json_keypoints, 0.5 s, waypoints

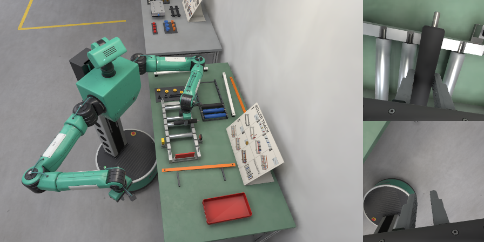R 489 -479 191, 0 0 -100, -2 -100 0, 22. L 500 137 105, 0 1 -100, 62 -79 0, 29. Base. Camera 908 -717 1350, -28 54 -80, 87 49 3
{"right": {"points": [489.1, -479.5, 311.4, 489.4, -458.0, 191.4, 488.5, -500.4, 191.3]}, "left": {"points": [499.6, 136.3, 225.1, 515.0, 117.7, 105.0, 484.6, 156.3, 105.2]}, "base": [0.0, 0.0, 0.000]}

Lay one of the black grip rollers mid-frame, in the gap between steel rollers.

{"right": {"points": [488.7, -477.9, 312.1, 489.5, -457.1, 192.0, 488.0, -499.5, 192.1]}, "left": {"points": [496.7, 114.6, 227.1, 502.7, 106.5, 107.1, 490.2, 122.3, 107.1]}, "base": [0.1, 0.0, -0.001]}
